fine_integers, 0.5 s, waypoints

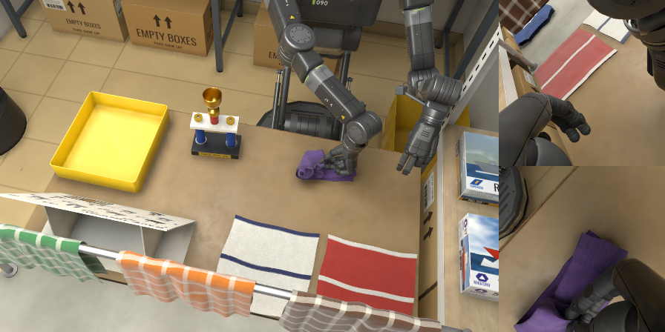R 528 28 40, -1 -73 -68, 1 68 -73, 0, tips 16 37 125, 24 50 125, 7 49 125, -10 43 56, -22 41 51. L 547 242 127, 0 0 -100, -96 28 0, 44, tips 15 -17 125, 24 -76 125, 6 -76 125, -10 -40 66, -21 -39 59. Base. Camera 1293 -112 1173, -53 -7 -84, -14 99 1
52813,2819,3978,-114,-28788,12473,0,1583,3711,12516,2441,4958,12541,675,4893,12519,-992,4301,5590,-2179,4149,5097,54676,24205,12691,-18790,25169,35,4417,1489,-1720,12452,2387,-7629,12543,601,-7645,12499,-989,-3990,6602,-2108,-3944,5905,0,0,0

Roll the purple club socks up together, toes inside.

52743,4256,3887,-113,-30308,8159,2466,1453,2735,12412,2384,6720,12512,617,6695,12512,-980,4091,6279,-2084,3922,5923,54683,24174,12694,-18804,25143,41,4463,1444,-1695,12423,2385,-7624,12544,599,-7652,12498,-995,-3982,6599,-2153,-3959,5860,-1,0,2
